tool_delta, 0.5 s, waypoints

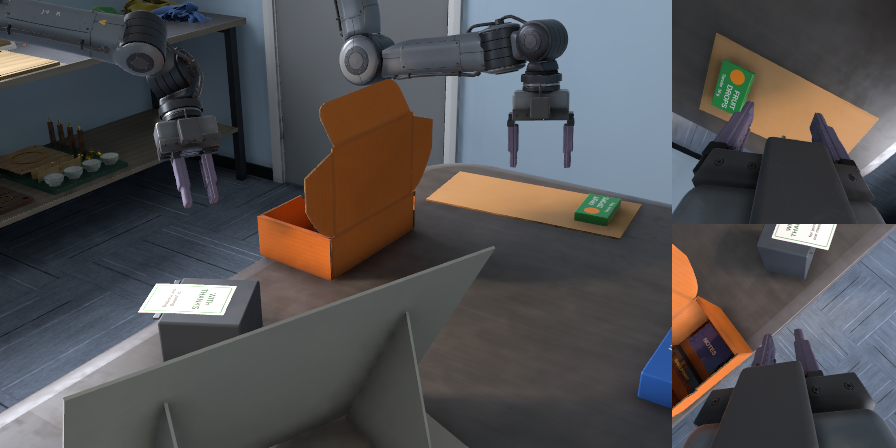R -226 507 1197, 22 79 -58, -93 0 -36, 30. L 350 535 1391, 2 98 -19, -96 7 26, 82. Base. Camera 631, -1 42 91, 100 3 0

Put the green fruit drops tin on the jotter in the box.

R500500500 L493399517495495529500 B500500500
